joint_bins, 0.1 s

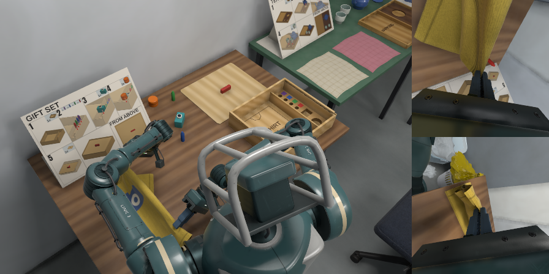R joints 76 28 -99 124 -97 25 -105, 264 114 104, -20 84 -50, -13 49 86, 4. L joints 97 14 -112 75 69 -102 65, 570 190 108, 22 66 -72, -18 75 64, 3. Torso joints 321. Base. Camera -254 277 1172, 58 -29 -76, -44 -90 1

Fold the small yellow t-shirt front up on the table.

127 130 127 129 130 128 124 8 127 126 127 126 127 128 129 0 128 128 128 128
